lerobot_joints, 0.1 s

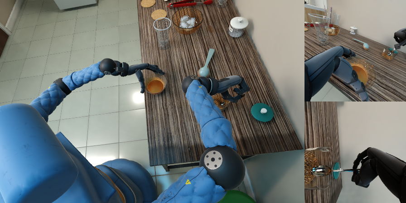R joints 130 17 -127 81 47 -91 65, 755 -280 115, 9 -79 -61, 94 -13 31, 0, tips 16 37 108, 24 51 109, 6 44 69, -13 41 61. L joints 64 40 -42 111 56 -55 70, 640 82 48, 0 -77 -64, -100 0 0, 96, tips 18 29 111, 29 -106 123, 6 -105 125, -17 -101 121. Torso joints 130. Camera 345 -272 741, 27 37 -89, 64 -76 -13
{"right_j1.pos": 130.5, "right_j2.pos": 17.4, "right_j3.pos": -126.5, "right_j4.pos": 81.2, "right_j5.pos": 47.3, "right_j6.pos": -90.8, "right_j7.pos": 65.3, "right_grip.pos": 0, "right_thumb_x.pos": 16.5, "right_thumb_y.pos": 36.5, "right_thumb_z.pos": 107.5, "right_index_x.pos": 24.2, "right_index_y.pos": 50.7, "right_index_z.pos": 108.9, "right_middle_x.pos": 5.6, "right_middle_y.pos": 44.4, "right_middle_z.pos": 69.3, "right_ring_x.pos": -13.3, "right_ring_y.pos": 41.3, "right_ring_z.pos": 61.1, "left_j1.pos": 63.8, "left_j2.pos": 39.9, "left_j3.pos": -42.4, "left_j4.pos": 111.3, "left_j5.pos": 56.5, "left_j6.pos": -54.5, "left_j7.pos": 69.9, "left_grip.pos": 100, "left_thumb_x.pos": 17.8, "left_thumb_y.pos": 28.9, "left_thumb_z.pos": 111.5, "left_index_x.pos": 29.1, "left_index_y.pos": -106.0, "left_index_z.pos": 123.2, "left_middle_x.pos": 5.6, "left_middle_y.pos": -105.4, "left_middle_z.pos": 124.7, "left_ring_x.pos": -17.4, "left_ring_y.pos": -100.8, "left_ring_z.pos": 121.2, "t1.pos": 130.4}

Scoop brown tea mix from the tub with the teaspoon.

{"right_j1.pos": 130.2, "right_j2.pos": 18.2, "right_j3.pos": -126.5, "right_j4.pos": 81.8, "right_j5.pos": 47.7, "right_j6.pos": -89.5, "right_j7.pos": 65.6, "right_grip.pos": 0, "right_thumb_x.pos": 17.5, "right_thumb_y.pos": 40.3, "right_thumb_z.pos": 106.0, "right_index_x.pos": 24.3, "right_index_y.pos": 46.9, "right_index_z.pos": 106.6, "right_middle_x.pos": 5.6, "right_middle_y.pos": 44.4, "right_middle_z.pos": 69.4, "right_ring_x.pos": -13.5, "right_ring_y.pos": 41.3, "right_ring_z.pos": 60.6, "left_j1.pos": 63.4, "left_j2.pos": 39.8, "left_j3.pos": -42.6, "left_j4.pos": 111.2, "left_j5.pos": 56.0, "left_j6.pos": -54.2, "left_j7.pos": 69.8, "left_grip.pos": 100, "left_thumb_x.pos": 16.0, "left_thumb_y.pos": 26.0, "left_thumb_z.pos": 113.4, "left_index_x.pos": 29.1, "left_index_y.pos": -101.9, "left_index_z.pos": 124.8, "left_middle_x.pos": 5.6, "left_middle_y.pos": -105.4, "left_middle_z.pos": 124.8, "left_ring_x.pos": -17.6, "left_ring_y.pos": -101.4, "left_ring_z.pos": 121.3, "t1.pos": 130.5}
